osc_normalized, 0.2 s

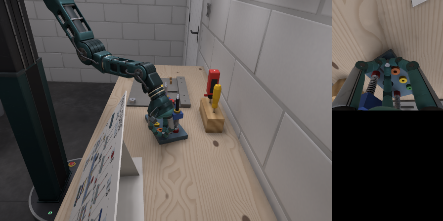R 537 -315 42, 10 3 -99, -67 74 -5, 9, tips 0 -13 152, 11 6 152, -11 6 152. Base. Camera 499 -1008 547, 6 86 -51, 100 -4 4

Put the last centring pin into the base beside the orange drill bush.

[0.000, 0.000, 0.000, 0.000, 0.000, 0.000, 0.88, 0.000, -0.038, 0.013, 0.044, 0.025, 0.019, -0.044, 0.025, 0.019, 0.000, 0.000, 0.000]
